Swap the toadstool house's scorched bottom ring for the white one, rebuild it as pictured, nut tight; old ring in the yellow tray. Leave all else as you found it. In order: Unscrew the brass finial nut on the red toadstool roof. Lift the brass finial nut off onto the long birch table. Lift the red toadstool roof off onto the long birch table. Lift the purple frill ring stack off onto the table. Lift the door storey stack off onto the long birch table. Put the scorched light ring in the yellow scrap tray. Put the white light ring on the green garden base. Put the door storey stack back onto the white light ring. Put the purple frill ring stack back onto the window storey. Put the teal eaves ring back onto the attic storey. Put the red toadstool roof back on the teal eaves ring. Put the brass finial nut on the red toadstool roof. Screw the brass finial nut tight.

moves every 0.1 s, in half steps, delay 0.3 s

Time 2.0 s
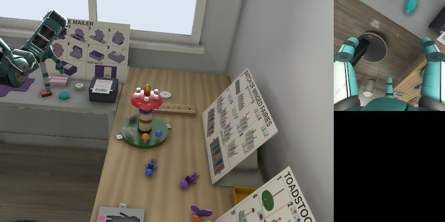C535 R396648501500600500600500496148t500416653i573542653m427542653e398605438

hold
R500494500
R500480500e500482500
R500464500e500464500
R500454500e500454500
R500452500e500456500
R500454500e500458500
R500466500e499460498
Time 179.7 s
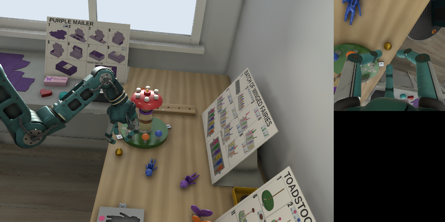C535 R475673452492600500401492507041t500472652i525514652m475514652e415638414

R500546500
R500558500
R498556501
R498546501
R500534500
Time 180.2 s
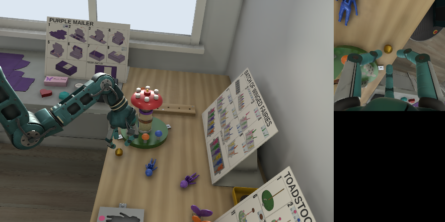C535 R475680452492600500401492507041t500472652i525514652m475514652e414639413

R500522500500500500500
R500510500
R500504500
hold
hold
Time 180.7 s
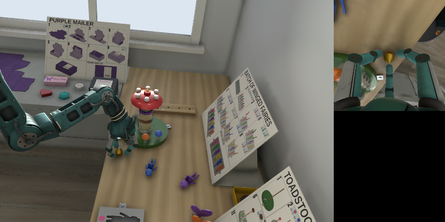C535 R475690452492600500401492507041t500472652i525514652m475514652e412639412

Rt500502500i498499500m502499500
Rt500504500i496498500m504498500
Rt500504500
Rt500504500i496498500m504498500
Rt500504500i496498500m504498500
Rt500504500i496498500m504498500
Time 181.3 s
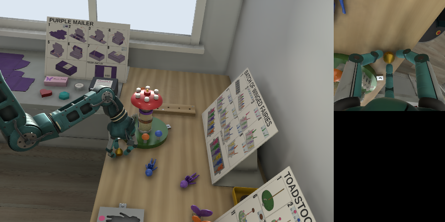C535 R475690452492600500401492507034t500475652i522513652m478513652e412639412

Rt500504500i496498500m504498500
Rt500499500i496498500m504498500
Rt500503499i496498498m504498498
Rt500510496i489494494m511493494
Rt500516493i482490489m518489489
Rt500516492i481489488m519489488
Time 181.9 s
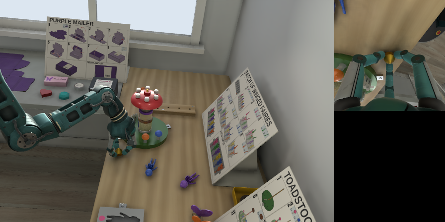C535 R475690452492600500401492507026t500478653i518510653m482510653e412639412

Ri481489489m519489489
hold
hold
R500496500
R500486500e501488502
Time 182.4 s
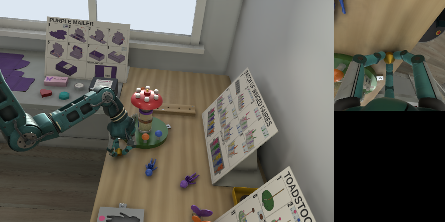C535 R475690452492600500401492507022t500481652i517510651m484509652e412639411

R500472500e501472502
R501460502e501460502
R500452500e501458502
R500448500e501458502
R500452500e500458500
